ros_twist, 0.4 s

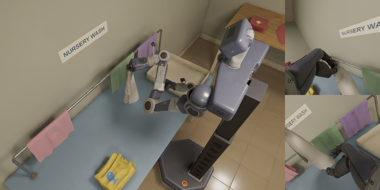R 429 -24 1052, 54 78 -31, 82 -57 0, 42, tips 15 18 124, 24 75 125, 7 75 126, -10 40 66, -21 39 59. L 569 128 1294, 55 18 -81, -45 -76 -47, 0, tips 15 -35 125, 24 -49 125, 8 -49 126, -10 -43 56, -22 -42 51. Base. Camera -19 852 2218, 34 -51 -79, -81 -58 3

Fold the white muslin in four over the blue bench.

right_twist: {linear: {x: 0.000, y: 0.000, z: 0.000}, angular: {x: 0.00, y: 0.00, z: 0.00}}
right_gripper: {position: 0.041}
right_thumb: {thumb_x: 0.000, thumb_y: 0.000, thumb_z: 0.000}
right_index: {index_x: 0.000, index_y: 0.000, index_z: 0.000}
right_middle: {middle_x: 0.000, middle_y: 0.000, middle_z: 0.000}
right_ring: {ring_x: 0.000, ring_y: 0.000, ring_z: 0.000}
right_little: {little_x: 0.000, little_y: 0.000, little_z: 0.000}
left_twist: {linear: {x: 0.000, y: 0.000, z: 0.000}, angular: {x: 0.00, y: 0.00, z: 0.00}}
left_gripper: {position: 0.000}
left_thumb: {thumb_x: 0.000, thumb_y: 0.000, thumb_z: 0.000}
left_index: {index_x: 0.000, index_y: 0.000, index_z: 0.000}
left_middle: {middle_x: 0.000, middle_y: 0.000, middle_z: 0.000}
left_ring: {ring_x: 0.000, ring_y: 0.000, ring_z: 0.000}
left_little: {little_x: 0.000, little_y: 0.000, little_z: 0.000}
cmd_vel: {linear: {x: 0.000, y: 0.000}, angular: {z: 0.000}}
